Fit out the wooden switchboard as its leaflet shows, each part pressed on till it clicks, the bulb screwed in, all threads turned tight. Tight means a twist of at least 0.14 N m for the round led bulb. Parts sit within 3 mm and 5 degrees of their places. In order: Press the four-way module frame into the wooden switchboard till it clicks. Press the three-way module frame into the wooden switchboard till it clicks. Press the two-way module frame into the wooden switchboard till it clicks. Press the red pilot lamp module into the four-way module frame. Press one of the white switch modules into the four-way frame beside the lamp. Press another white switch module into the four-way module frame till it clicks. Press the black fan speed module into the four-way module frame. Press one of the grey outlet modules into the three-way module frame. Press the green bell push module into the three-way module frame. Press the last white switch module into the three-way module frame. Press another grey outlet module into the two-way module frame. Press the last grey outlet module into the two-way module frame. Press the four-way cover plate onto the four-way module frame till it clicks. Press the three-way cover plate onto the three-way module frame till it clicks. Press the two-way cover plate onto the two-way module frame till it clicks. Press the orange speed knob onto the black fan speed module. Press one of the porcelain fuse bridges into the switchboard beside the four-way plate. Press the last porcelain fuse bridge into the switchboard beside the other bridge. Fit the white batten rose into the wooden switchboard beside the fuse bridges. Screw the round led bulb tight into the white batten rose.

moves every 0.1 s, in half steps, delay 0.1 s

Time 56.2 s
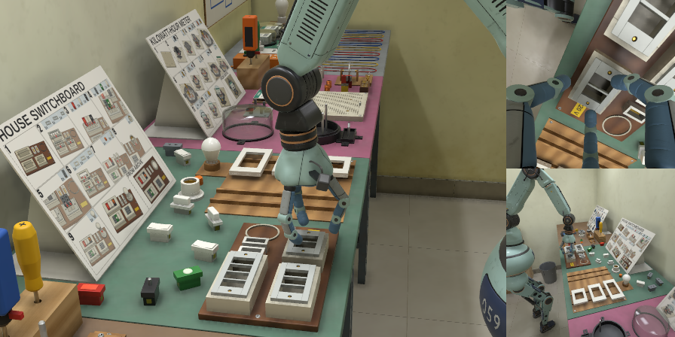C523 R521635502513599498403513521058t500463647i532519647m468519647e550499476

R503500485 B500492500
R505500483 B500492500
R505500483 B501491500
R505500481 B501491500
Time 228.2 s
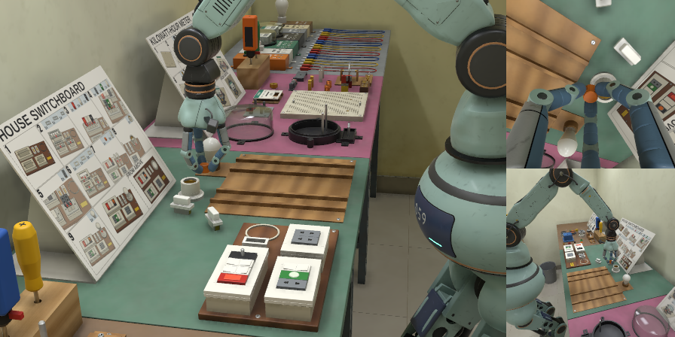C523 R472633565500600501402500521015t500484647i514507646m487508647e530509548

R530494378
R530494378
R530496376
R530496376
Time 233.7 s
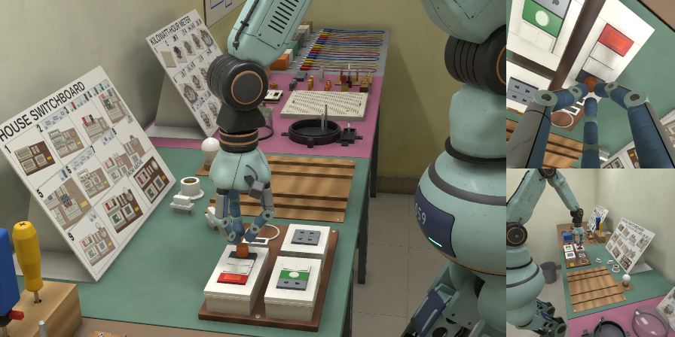C523 R492630488500600500402500521009t500489647i511507647m489507647e542499511

R500502500t500505500i495497500m505497500
R500504500t500505500i495497500m505497500
R500504500t500502499i498498499m502498499
R500506500t500505497i494496496m506496496
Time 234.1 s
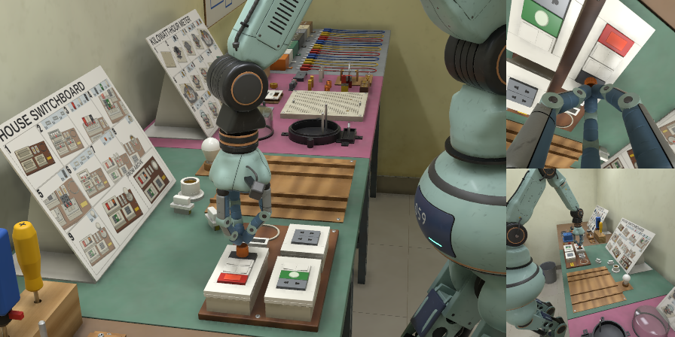C523 R492630488500600500402500521000t500493648i507505648m493505648e542500510

R500510500t500506497i493496496m507496496
R500512500m506496497
R500512500i494496497
R500516500t500508496i491494495m509495495
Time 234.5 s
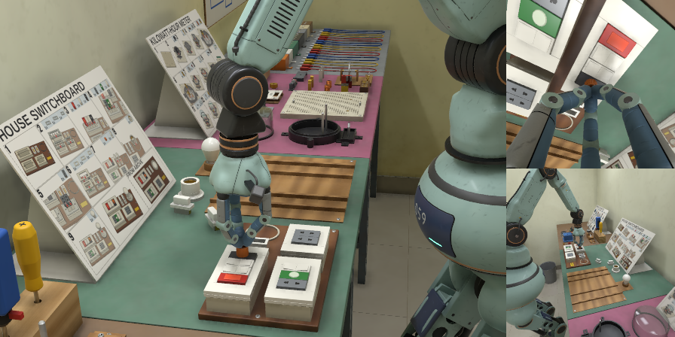C523 R492632488500600500402500521000t500494647i506504647m493504647e541500510

R500520500
R500522500
R500524500
R498522500
R498514500
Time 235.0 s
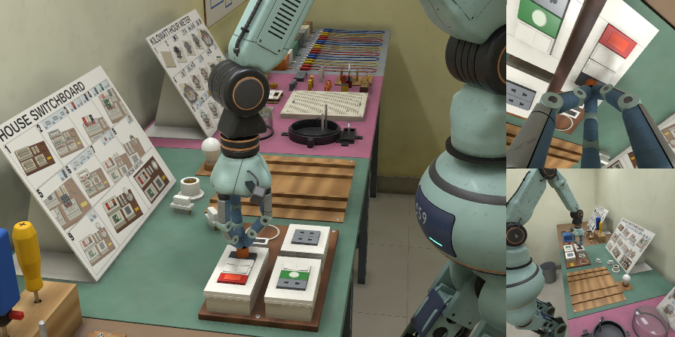C523 R492632488500600500402500521000t500494647i506504647m494504647e541501510

R500506500t500508497
R500490500
R500478500
R500480500t500508496m509494495
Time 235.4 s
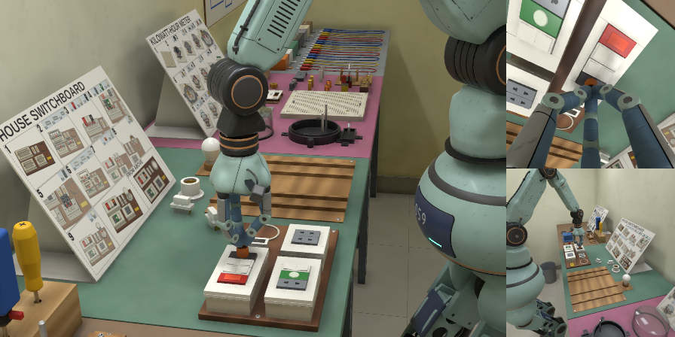C523 R492631488500600500402500521000t500494647i506504647m494504647e541500510

R500492500i489493494m510493494
Rt500509495i488492493m511493493
Rt500510494i487492492m513492492
Rt500497498i503501499m498501500
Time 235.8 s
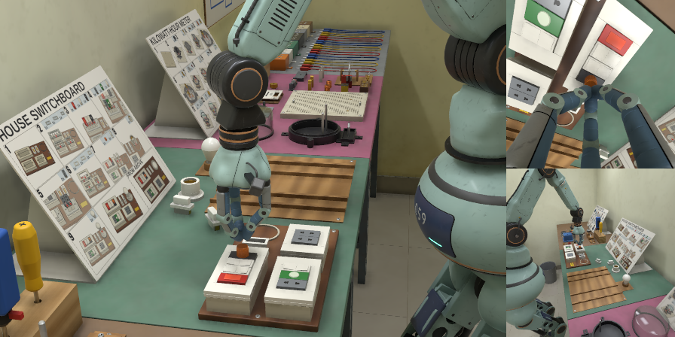C523 R492629488500600500402500521000t500494647i506504647m494504647e543499511

Rt500488498
Rt500486499
Rt500482501
hold
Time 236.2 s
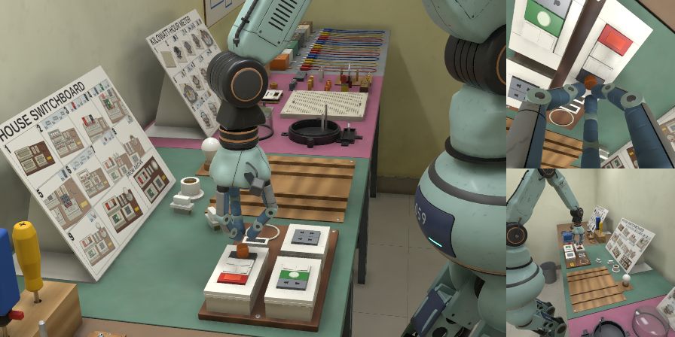C523 R492629488500600500402500521009t500482646i508505646m492505647e543499511

hold
hold
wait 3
R493486520500498500500
R485472541500494500500
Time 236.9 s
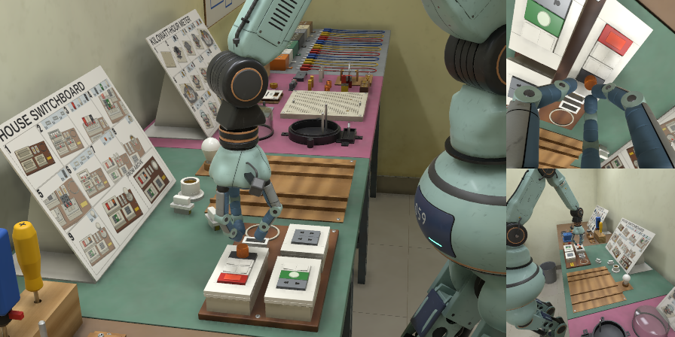C523 R492629488500600500402500521016t500472647i509505646m492505647e543499511

R475476576500480500500
R467490606500466500500
R459498621502456500500
R459500621502450500500
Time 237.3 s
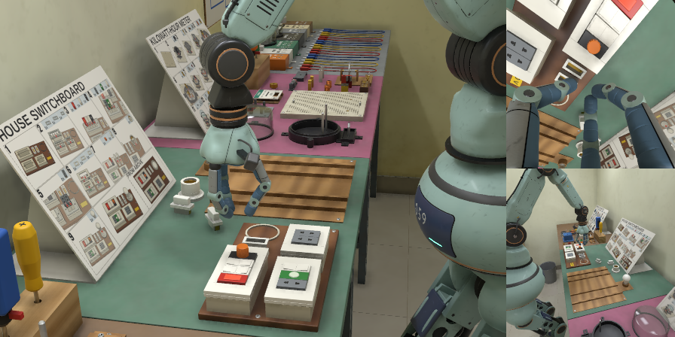C523 R487625503500600499400500506016t500472647i509505646m492505647e543497519

R461506619502448500500
R463518617502452502500
R468540593502462502500
R479556563502472500500
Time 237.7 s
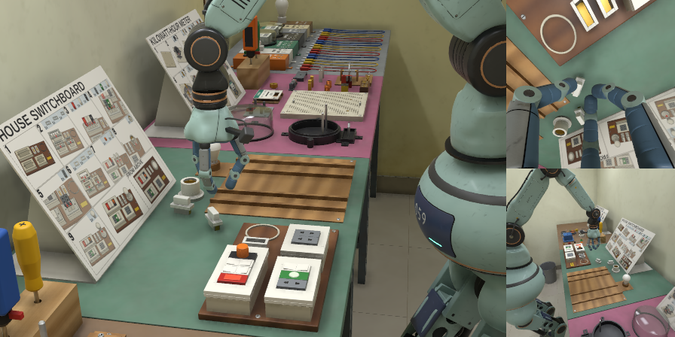C523 R478626529500600499404500470016t500472647i509505646m492505647e538500529

R489556530502486500500
R496544511
R500524502
R500508500
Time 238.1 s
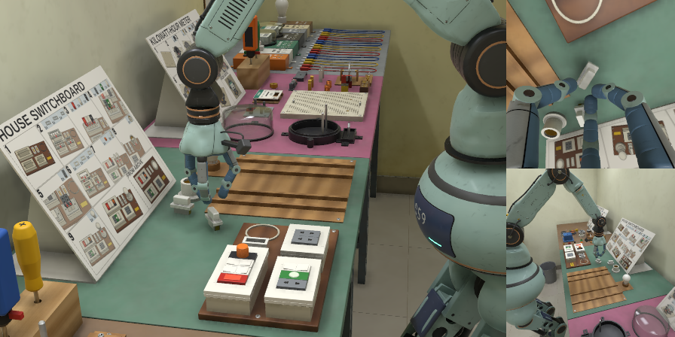C523 R475637538501600500409500458016t500472647i509505646m492505647e530507534

hold
hold
R497506496500498502500
R495514495
R497520496
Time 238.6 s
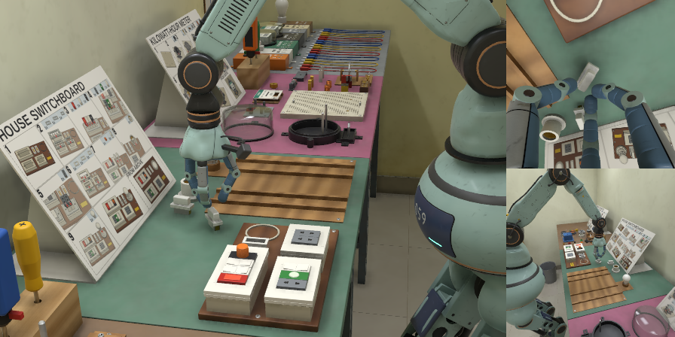C523 R474639538500600500409500458016t500472647i509505646m492505647e529508533

R500522498
R500520500
R502514500
R502508502
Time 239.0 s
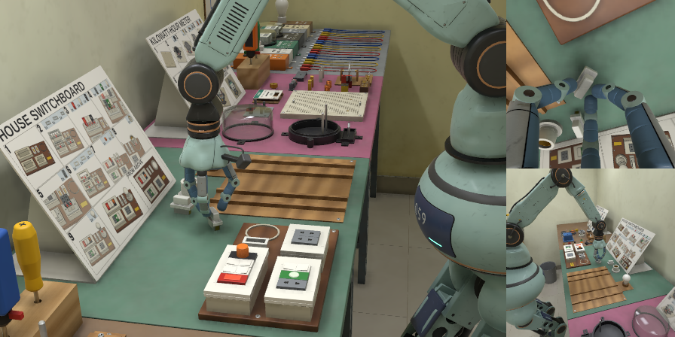C523 R474643537500600500409500458016t500472647i509505646m492505647e527511533

R502506502
R502504502
hold
hold
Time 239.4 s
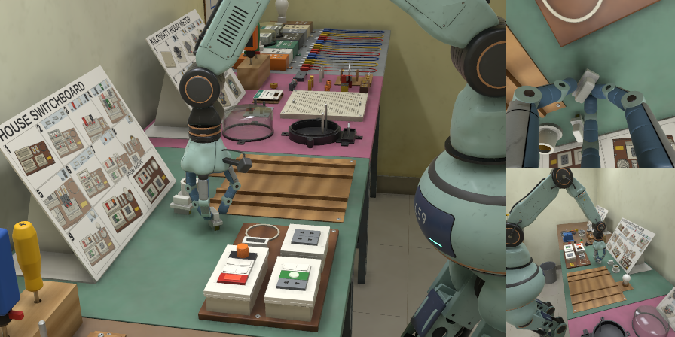C523 R475645537500600500409500458016t500472647i509505646m492505647e526511533

Rt500509500
Rt500511500
hold
Rt500507499
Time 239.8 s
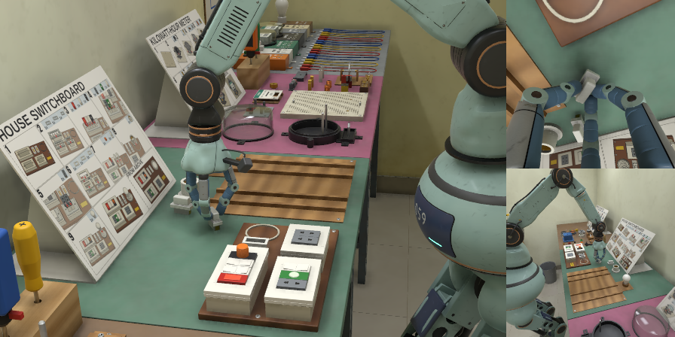C523 R475644538499600500409500458012t500479647i509506647m492506647e526511533

Rt500509498i499498500m499498499
Rt500510497i499496500m499496498
Rt500511496i499494500m499494498
Rt500511495i499492499m500492497
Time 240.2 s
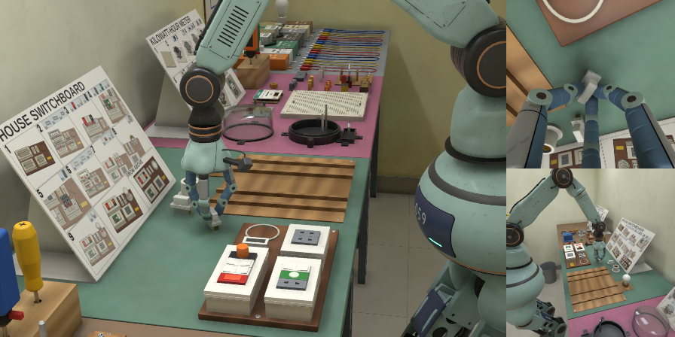C523 R475644538500600500409500458011t500482648i509507647m491507647e526511533

Rt500511494i499491498m501491497
hold
hold
hold
R502478498
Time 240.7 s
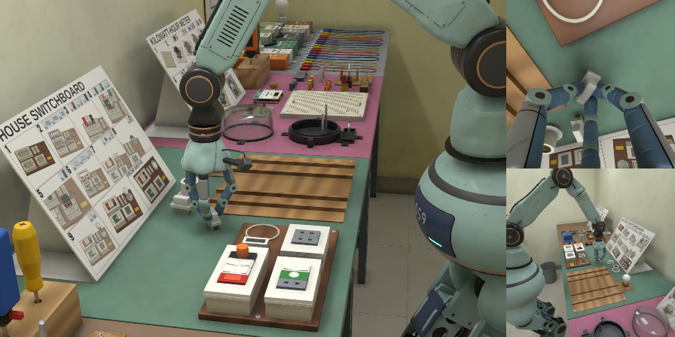C523 R475644537500600500409500458010t500482647i508506648m491506646e526511533

R505452493500494500500
R517438468500472500500
R532438441500448500500
R544456421502432500500
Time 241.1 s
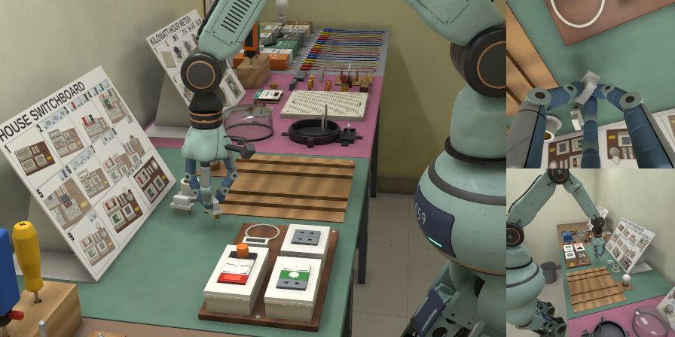C523 R476636535499600500414499450010t500482647i508506648m491506646e532505532

R548480410502426502500
R552496405500426502500
R550502407498430500500
R544508419498446500500
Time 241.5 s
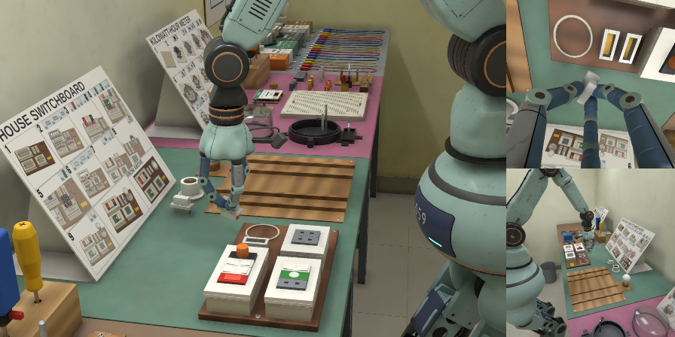C523 R487630516498600500452499412010t500482647i508506648m491506646e541498523

R536512432498464500500
R523520457500482500500
R511524480500494498500
R503518493
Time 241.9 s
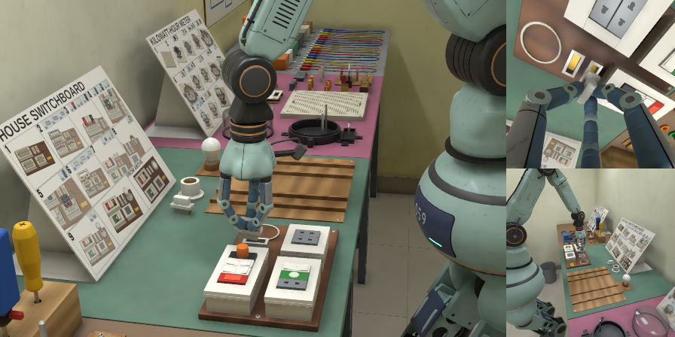C523 R495633502497600499479499402010t500482647i508506648m491506646e543497517

R500506500
hold
hold
R498502502497498492500
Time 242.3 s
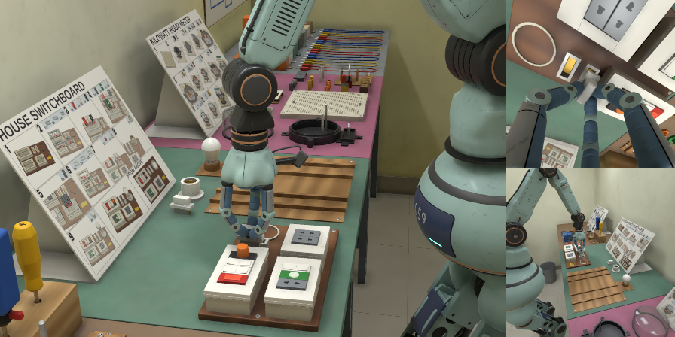C523 R495635501498600499480499402010t500482647i508506648m491506646e541499516

R498504502495496487500
R498508500
R500508500
R500506500
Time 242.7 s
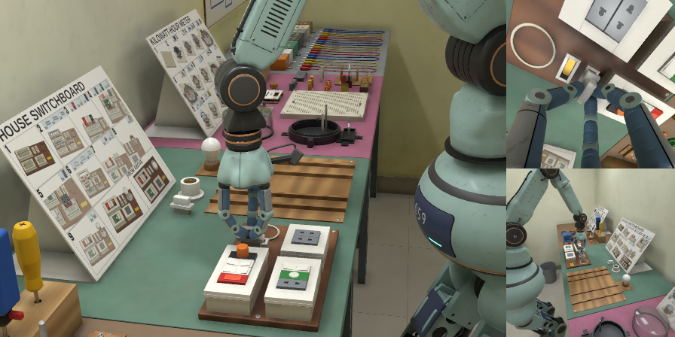C523 R495636501504600497481498402010t500482647i508506648m491506646e539500517

R500506500
R500508500
R500508500
R500510500
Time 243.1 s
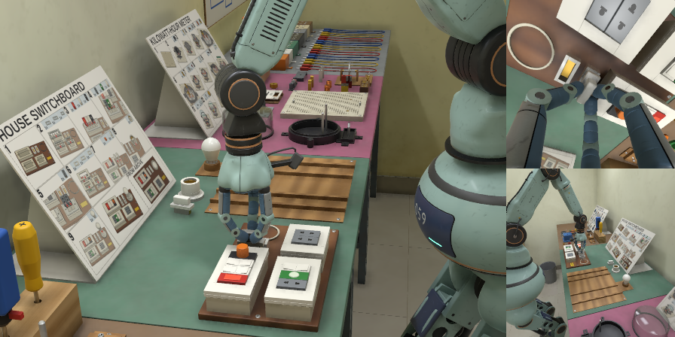C523 R495637501504600497481498402010t500482647i508506648m491506646e538501516

R500514500
R500510498
hold
hold
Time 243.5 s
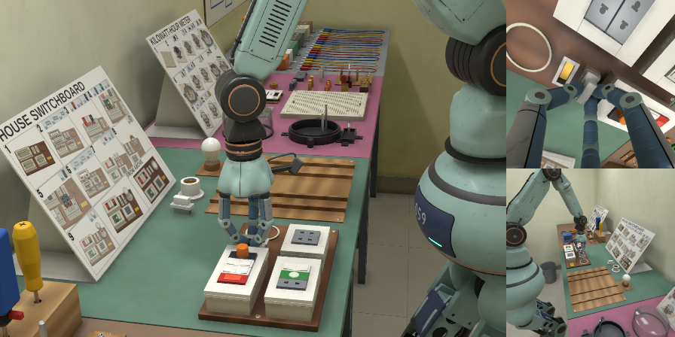C523 R495640501504600497481498402010t500482647i508506648m491506646e537503516

hold
Rt500483499i501498498m501499501
Rt500485497
Rt500486496i502498497m502499502
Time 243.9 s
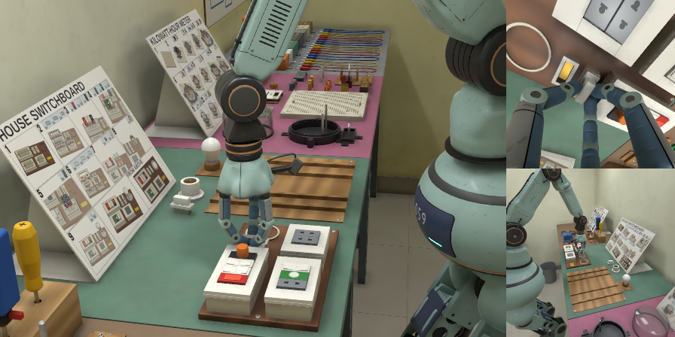C523 R495640501504600497481498402015t500474646i508505646m491505647e537503516

R500500502t500495500m502499501
Rt500502502i501498499
Rt500504503i500498502m501499499
Rt500504502i498498503m500499497
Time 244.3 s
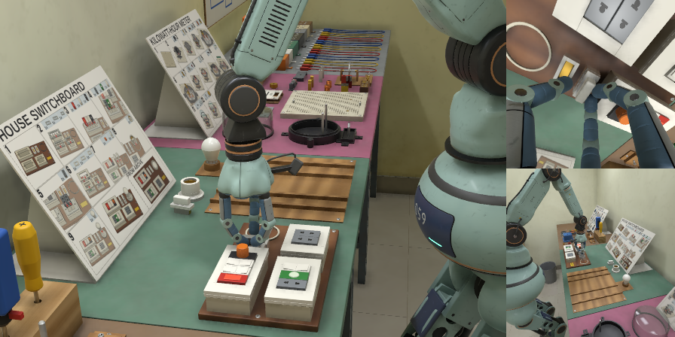C523 R495639501504600497481498402019t500467646i510505645m492505648e537503516

Ri495497502m497500498
Rm495501498
Ri496498499m496500498
Ri498498497m498500499
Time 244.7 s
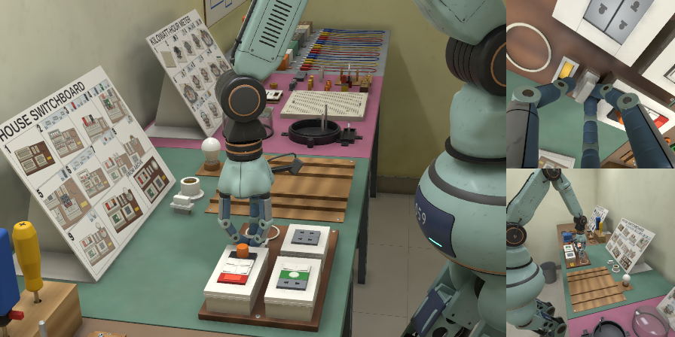C523 R495639501504600497481498402018t500470647i507505649m490506646e537503516

Ri502499497m501499501
Ri507501499m503499502
Ri507500498
R500500498i506499498m504499501
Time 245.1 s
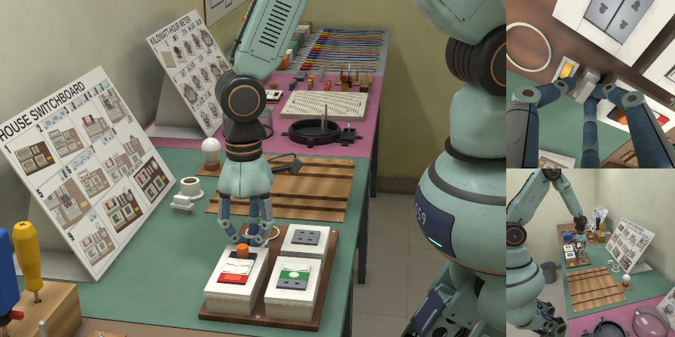C523 R495640501504600497481498402019t500470647i510506646m490506647e537503516

R499498494i502498499m505498500
R499490494i497497501
R500482498i495499502m500500499
R500480500t500501499
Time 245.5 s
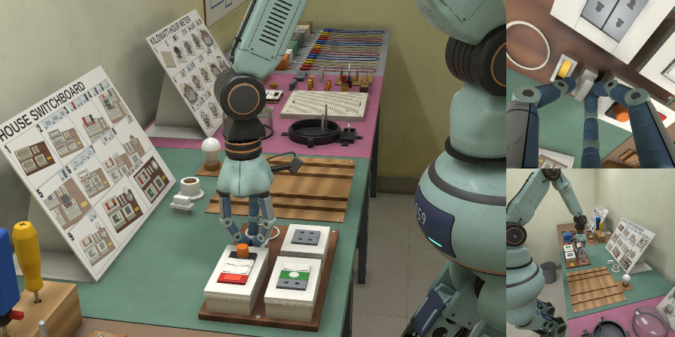C523 R495638500504600497481498402017t500470647i512504646m494504647e537502516

R500480502i497501500m497501500
R501484504i499501500
R501490506502502502500
R504498511503502504500
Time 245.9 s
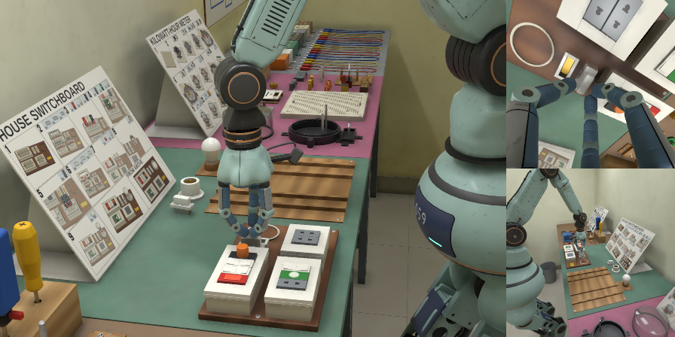C523 R495634501504600497481498402016t500471646i509505647m492505647e540500516

R505502515503502506500t500501500
R505504513503502506500
R501508508503502504500
R501512504
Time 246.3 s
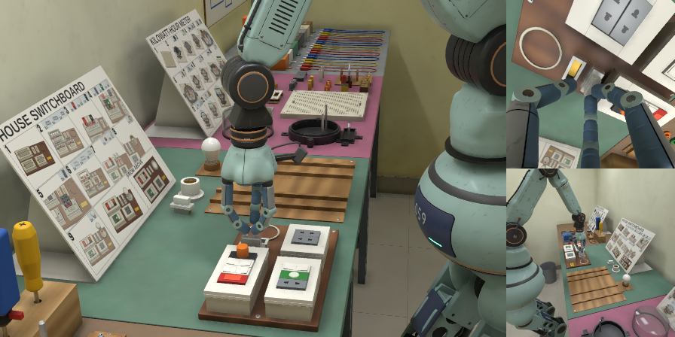C523 R496635504500600499480499402016t500472646i508505647m492505647e541499517

R500514502
R500516500
R500520500
R500526500
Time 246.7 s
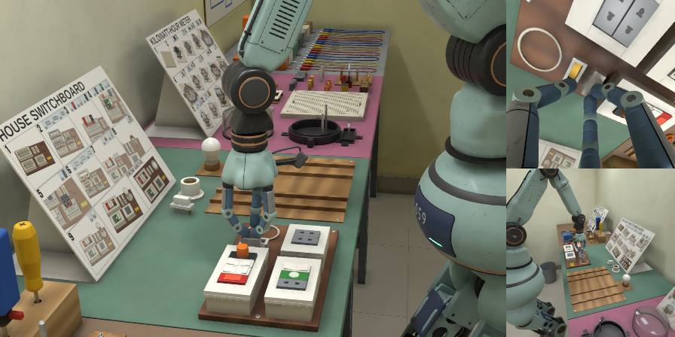C523 R496637504499600499479499402015t500472646i509504646m492504646e540500517

R500528502i500502502m499502501
R503528504i500504503m499504502
R503526504i498505504m499505504
R500516502i497505503m501506504
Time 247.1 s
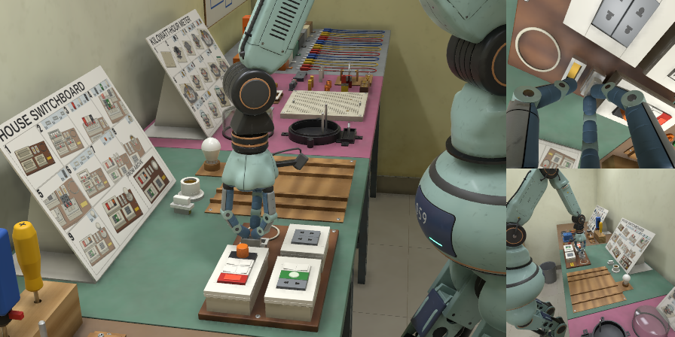C523 R496637503499600499479499402015t500472646i508504645m491504645e539500517

R500504502
R500490502
R500480500i502500498m500500498
R500480498i503497498
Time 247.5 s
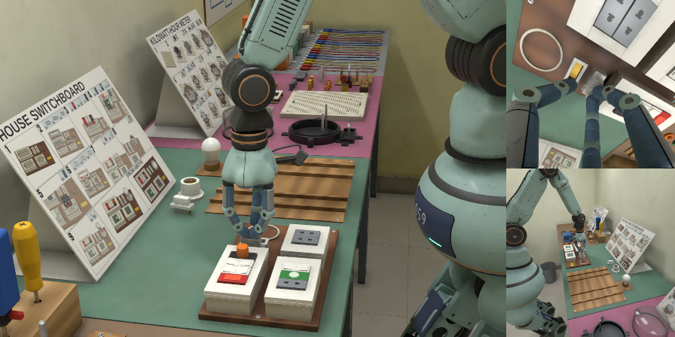C523 R496635504500600500479500402018t500472646i507508648m492508649e540499517

Ri502498499m500497498
Rm499499500
hold
R498498502
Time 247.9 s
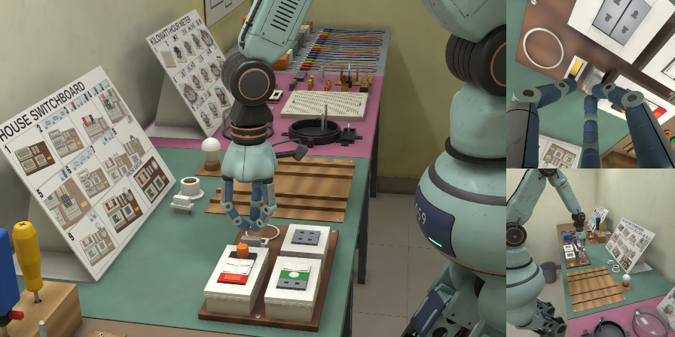C523 R496633504500600500479500402016t500472646i509505646m492505646e542498517

R492486514
R481476528
R459478554500504500500
R442488580500508500500
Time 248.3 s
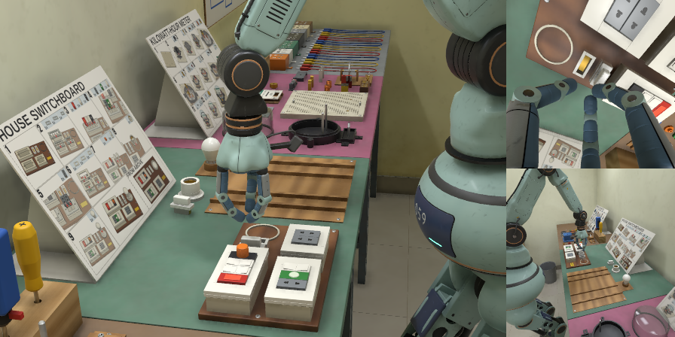C523 R493630508500600500479500402016t500472646i509505647m491505646e543497519

R434496594500510500500
R432500594502512502500
R432500594502512502500
R434500592500512500500
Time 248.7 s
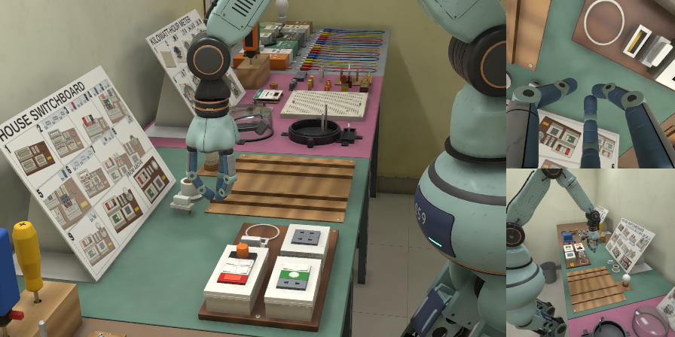C523 R478629528500600500471500404016t500472646i509505647m491505646e537500528

R432504594500512500500
R435510589502512502500
R448524573502508502500
R461536554
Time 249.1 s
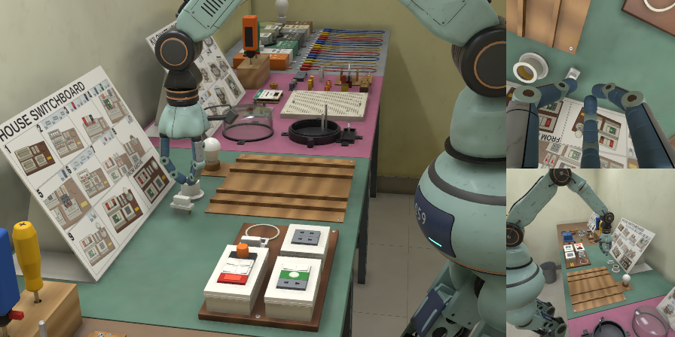C523 R463630547500600500463500407016t500472646i509505647m491505646e529508537

R477538531500502502500
R490534512
R498520500
hold
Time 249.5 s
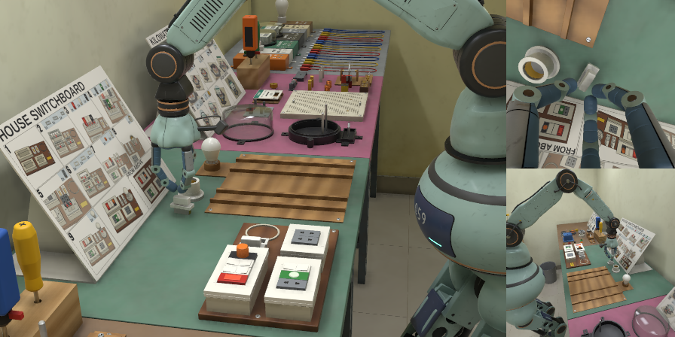C523 R459638553500600499462499408016t500472646i509505647m491505646e523516541

hold
hold
R499508496
R497514494
R497520494
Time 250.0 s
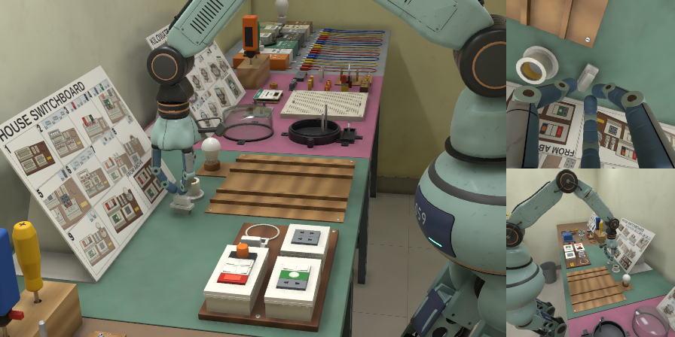C523 R459639552499600500462499408016t500472646i509505647m491505646e523517541

R500522498
R500520502
R500514502
R500510502
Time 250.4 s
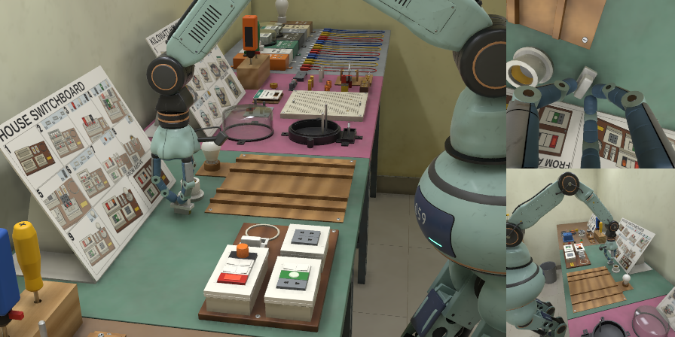C523 R459643552499600500462499408016t500472646i509505647m491505646e521520541

R502506502
hold
R500502502
hold
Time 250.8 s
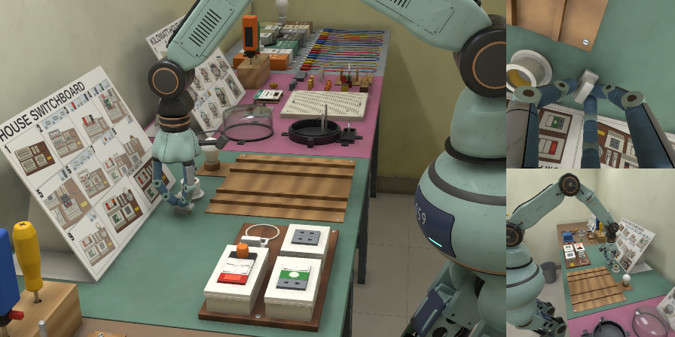C523 R459645552499600500462499408016t500472646i509505647m491505646e520520541

hold
Rt500509500
Rt500511500
hold
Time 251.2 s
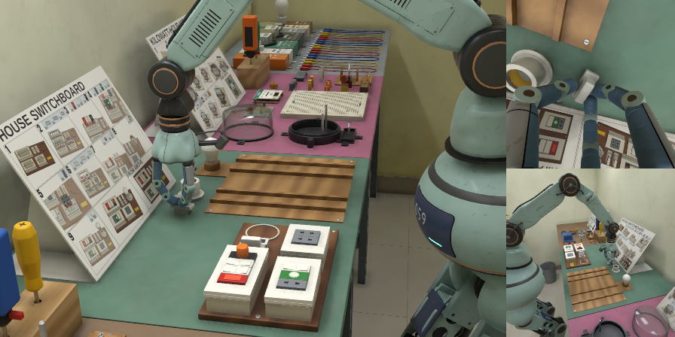C523 R459645552499600500462499408015t500474646i509505647m491505646e520520541

Rt500507500i499499500
Rt500509499i499498500
Rt500510498i499496500m501497500
R500500500500500498500t500511496i499494499m501495500
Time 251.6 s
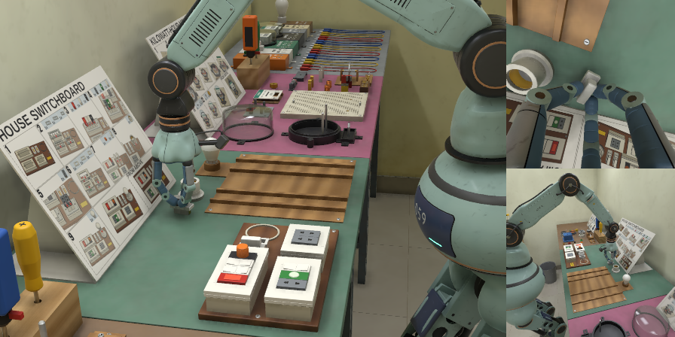C523 R459645552499600500462499408011t500481648i509507647m491507647e520520541

Rt500511495i498492498m502493499
Rt500510493i498490496m502491498
hold
hold
